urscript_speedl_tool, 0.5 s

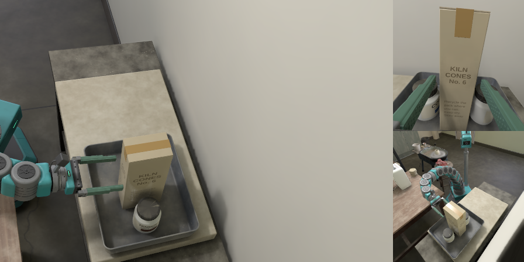R -5 1176 633, 94 18 29, 30 1 -96, 80. Camera 1401, 15 82 56, 98 -18 0

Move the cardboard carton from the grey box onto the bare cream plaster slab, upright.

speedl(in_tool([0.001, -0.002, 0.140, 0.00, 0.00, 0.00]), a=5)
rq_move(0)
